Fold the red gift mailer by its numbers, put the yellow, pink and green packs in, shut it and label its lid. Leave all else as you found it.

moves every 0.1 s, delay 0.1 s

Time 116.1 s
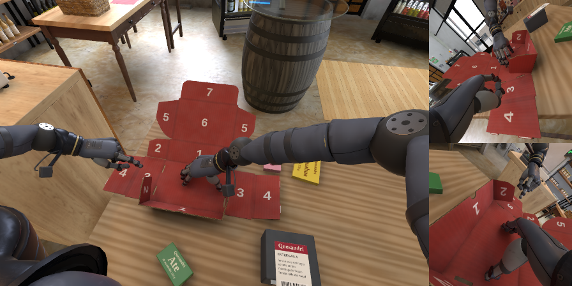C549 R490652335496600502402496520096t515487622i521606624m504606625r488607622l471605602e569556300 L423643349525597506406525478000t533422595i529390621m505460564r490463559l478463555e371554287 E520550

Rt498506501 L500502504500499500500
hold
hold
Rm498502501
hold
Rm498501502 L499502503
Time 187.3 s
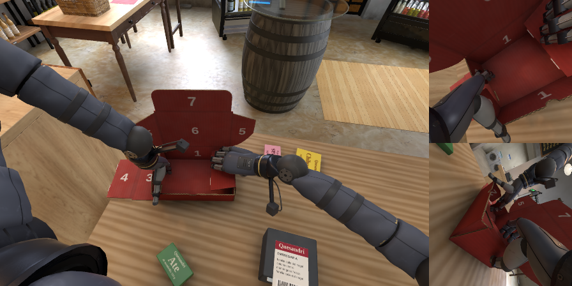C549 R510640345479582554404471506056t516515624i520590625m503583625r487577622l472580609e599604264 L461645328507587451505451413096t501517618i521371607m505371606r487368604l469375584e407530325 E520550

L497511496
hold
Rt502504500
Lm499501502
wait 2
R502504502495498503500
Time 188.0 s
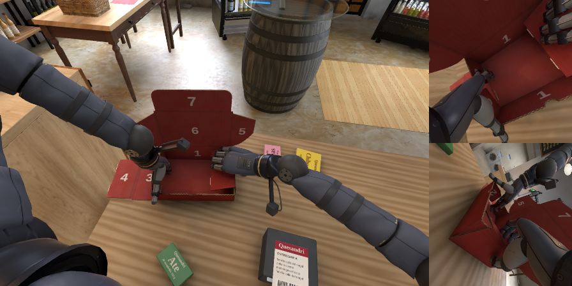C549 R510640345479582554404471506056t516515624i520590625m503583625r487577622l472580609e599604264 L461645328507586450506450414096t498515618i522370607m505370605r487368604l469375584e407530325 E520550

R503502503491495507500
R503501504489494509500
R502500504489494509500
R501500504489493509500t501505500i500492500m501497500r500499500l500498500
R501500504489493510500
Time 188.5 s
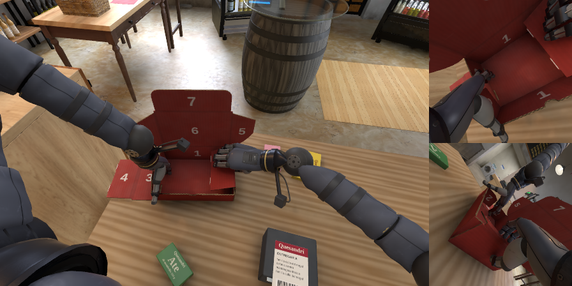C549 R510640345463585538409459503052t516516624i521585626m504582625r487577622l472580609e596604266 L461645328507586450506450414096t497515618i522370607m505370605r487368604l469375584e407530325 E520550

R500499504489494510500t501505500i500494500m500497500l500497500
R499499504490494509500t501506499i500495499m500497499r500499500
R498499503494496506500t502507499i500495500m500497500l500497500 Lt499488503m499500501
R498500502r500499500 Lt498490502
Rr500499500
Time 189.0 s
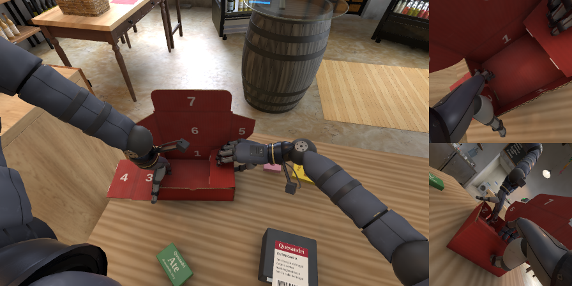C549 R511638345448583521416446502047t516516624i521579625m504577625r487576622l472576609e592605268 L461645328507587451505451413096t495504621i522371607m505371605r487369604l469375584e407530325 E520550

Ri500499500m500498500 Lt497490502
R497502502501501499500r500499500 Lt497489501
R497504501504502493500r500499500 Lt497488501
R496507500506503486500t501507499i500498499 Lt496488500
R495508500507504483500t501508499i500497499m500497499r500499500l500498500 Lt495487499
